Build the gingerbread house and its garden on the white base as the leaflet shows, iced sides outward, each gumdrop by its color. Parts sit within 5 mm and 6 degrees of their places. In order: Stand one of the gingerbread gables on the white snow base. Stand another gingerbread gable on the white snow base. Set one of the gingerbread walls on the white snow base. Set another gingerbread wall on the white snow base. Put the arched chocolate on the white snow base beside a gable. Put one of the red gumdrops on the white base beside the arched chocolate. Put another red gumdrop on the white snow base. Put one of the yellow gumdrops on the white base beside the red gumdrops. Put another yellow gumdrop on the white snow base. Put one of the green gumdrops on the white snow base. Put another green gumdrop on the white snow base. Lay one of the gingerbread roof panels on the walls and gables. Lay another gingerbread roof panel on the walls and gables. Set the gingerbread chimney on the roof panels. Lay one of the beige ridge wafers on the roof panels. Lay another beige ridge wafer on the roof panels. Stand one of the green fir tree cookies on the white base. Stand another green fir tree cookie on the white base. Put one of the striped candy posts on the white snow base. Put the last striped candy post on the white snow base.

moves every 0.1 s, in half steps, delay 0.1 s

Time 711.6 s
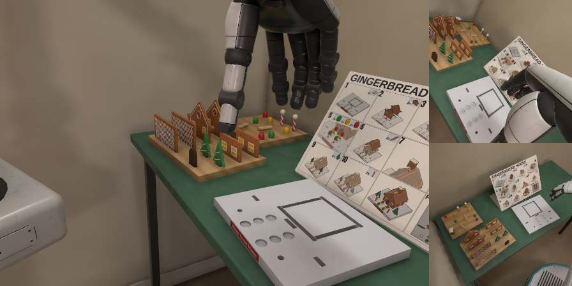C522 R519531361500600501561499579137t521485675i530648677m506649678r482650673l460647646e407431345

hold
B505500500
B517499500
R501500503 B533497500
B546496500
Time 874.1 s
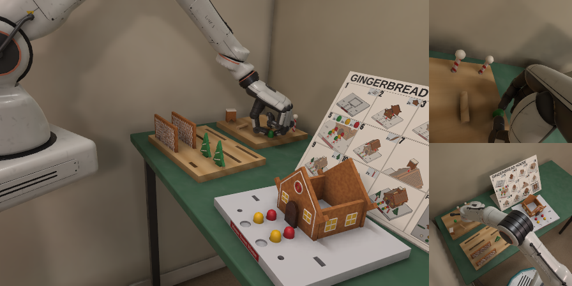C522 R550594503502600501598499481004t525546654i526582657m509562599r486558588l470556580e456468447

R488450464499512502500
R481446442499520502500
R477448425499526502500
R475452412499532504500
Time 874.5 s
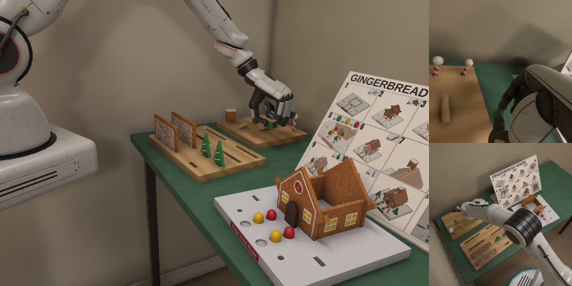C522 R547583492501600501595499468004t525546654i526582657m509562599r486558588l470556580e451458441

R475458407499536504500
R473464405497536503500
R473470400497538503500
R474476398497538503500
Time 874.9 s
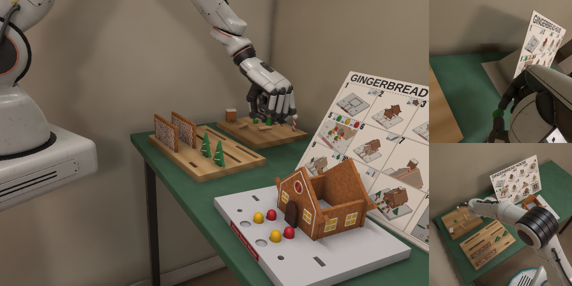C522 R541575471500600501582500443004t525546654i526582657m509562599r486558588l470556580e446450432

R476480397497538503500
R476484397497538501500
R475486395497536501500
R477490395496534499500
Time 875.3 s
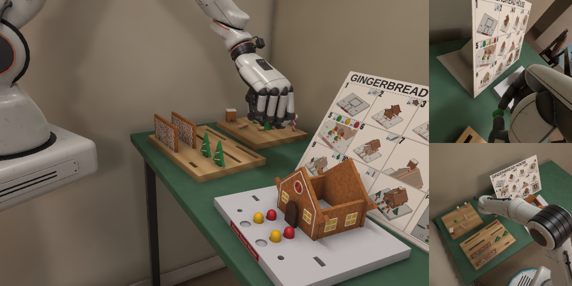C522 R537572449500600501564501423004t525546654i526582657m509562599r486558588l470556580e443445424

R477494395496532499500
R476500397498528499500
R479504396498526499500
R480506394498522499500
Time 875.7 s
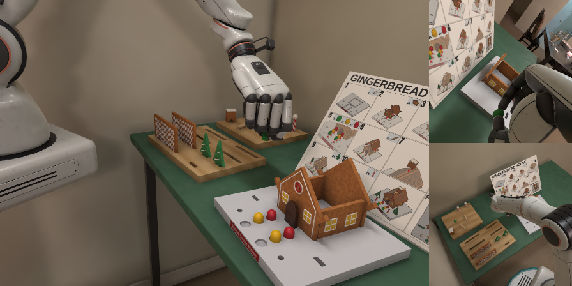C522 R533571429501600501548500412004t525546654i526582657m509562599r486558588l470556580e441442419

R479510396497516501500
R479514396
R483518398496504499500
R483520398
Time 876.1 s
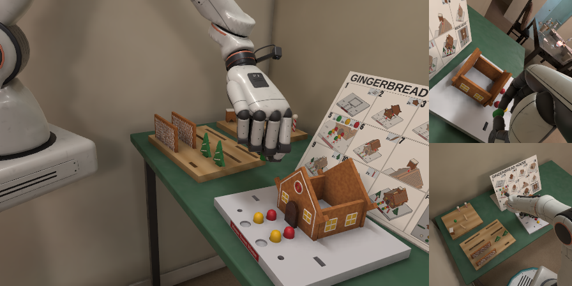C522 R529575403501600500539500408004t525547654i526582657m509562599r486558588l470556580e439439409

R484526400
R485530403
R487534410
R488538419498500499500
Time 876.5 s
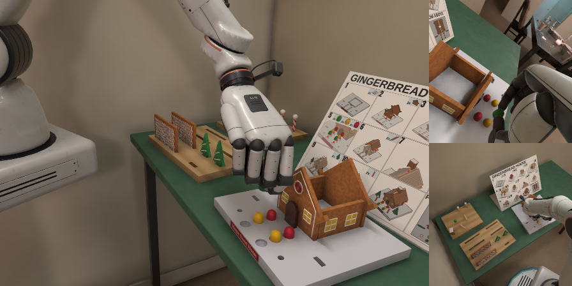C522 R526581382501600500539500408004t525547654i526582657m509562599r486558588l470556580e440439402

R490540430
R492538446
R495536462
R497532480
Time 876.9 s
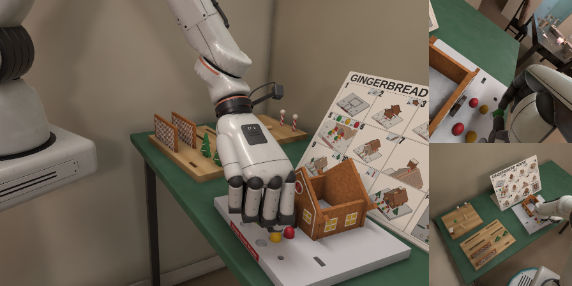C522 R524590370501600500539500408004t525547654i526582657m509562599r486558588l470556580e445442398

R498528493
R498518499
hold
R500500500
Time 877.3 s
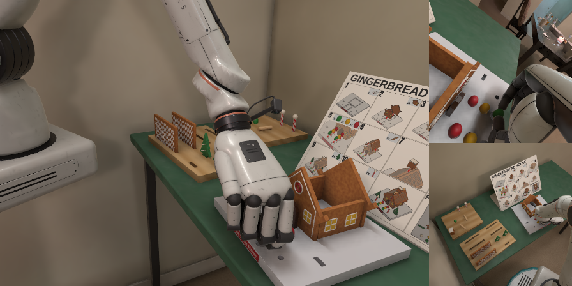C522 R524594369502600500539499408004t525547654i526582657m509562599r486558588l470556580e449444397

hold
hold
R498500499
R500504500
R500506500
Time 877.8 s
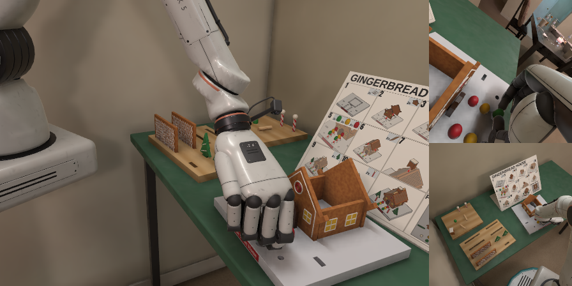C522 R524595368502600499538499408004t525547654i526582657m509562599r486558588l470556580e449444397

R500504500
R498502499
R498502499
R497504501
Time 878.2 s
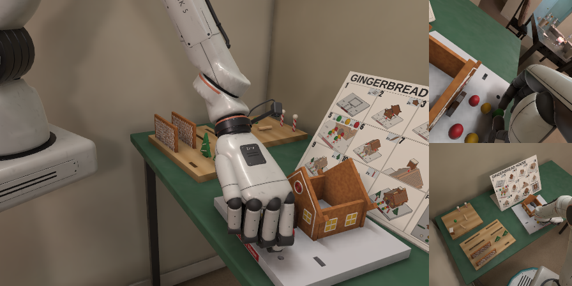C522 R524596368502600499538499408004t525547654i526582657m509562599r486558588l470556580e450445397

hold
R500502500
R500502500
hold
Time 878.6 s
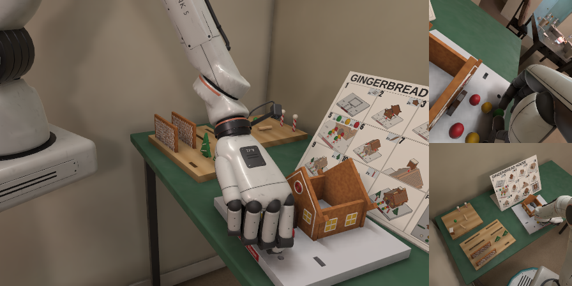C522 R524597368502600499539499408004t525547654i526582657m509562599r486558588l470556580e451445397

hold
Rt500501500
Ri500499500
Rt500499500i500501500
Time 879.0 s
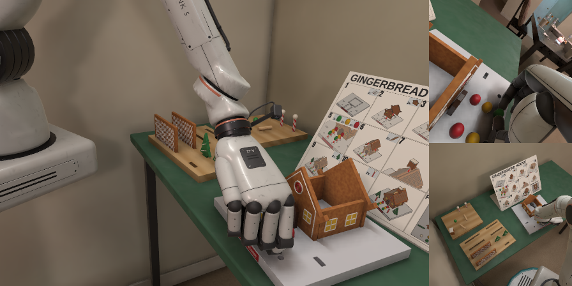C522 R524597368502600499539499408005t525546655i526582657m509562599r486558588l470556580e451445397

Rt500499500i500502500
R498500499t500498500i500502500
Rt500497500i499503500
Rt500494500i499507500m500500501r500500501l500500501
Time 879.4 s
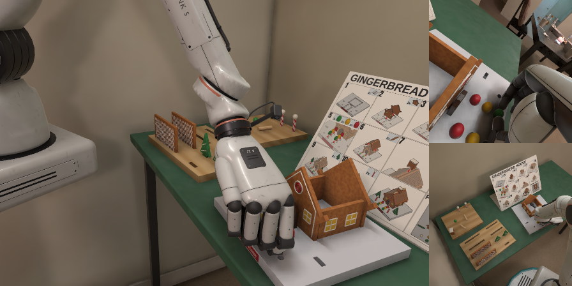C522 R524597368502600499538499408008t525544655i526584657m509562599r486558588l470556580e451445397

Ri499509500m500500503r500500503l500500502
Rt500498500
Rm500500503r499500503l500500502
Rm500500504r499500503l500500502
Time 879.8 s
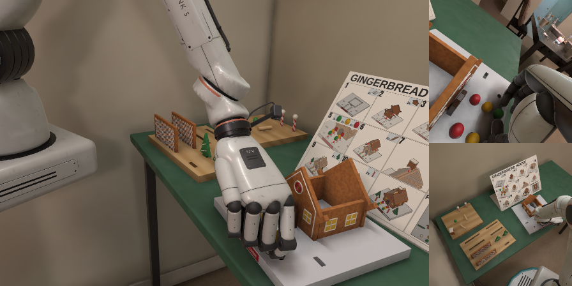C522 R524597368502600499538499408016t524540655i525593657m509562602r486558591l469556582e451445397

Ri500500499r500499502
R499496502r500499502l501499502
R499482502
R499466504
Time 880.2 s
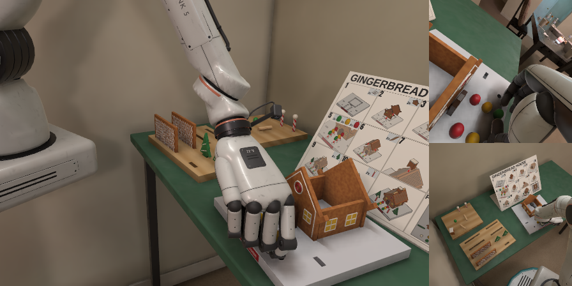C522 R524595368502600499538499408016t524540655i525593656m509562605r486557594l470555585e450445397

R500454523
R503450548
R505448572
R506450588
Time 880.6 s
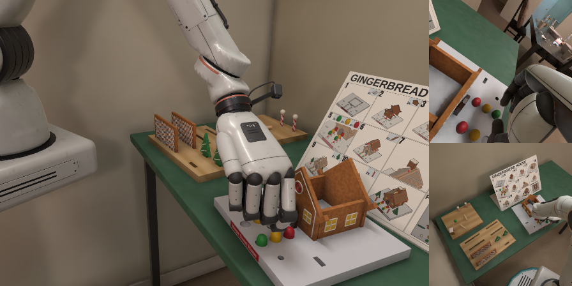C522 R525585378502600499538498408016t524540655i525593656m509562605r486557594l470555585e442440401

R509452597501496503500
R510456600501490503500
R509462602502484501500
R507464601504480501500
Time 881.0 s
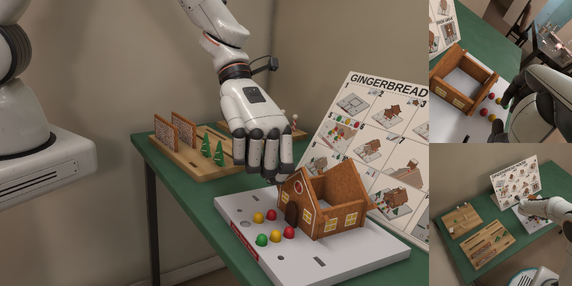C522 R527575399502600498544498410016t524540655i525593656m509562605r486557594l470555585e436438407

R507468601503478503500
R511470602504476501500
R510474604504474501500
R509476603502472501500
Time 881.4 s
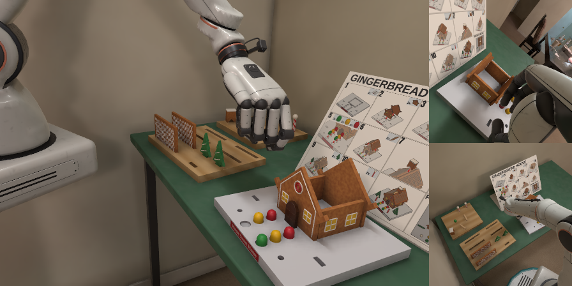C522 R529569422502600500559499419016t524540655i525593656m509562605r486557594l470555585e433437412

R509480603502470501500
R510480606504468501500
R510484604504468501500
R512488607504466501500
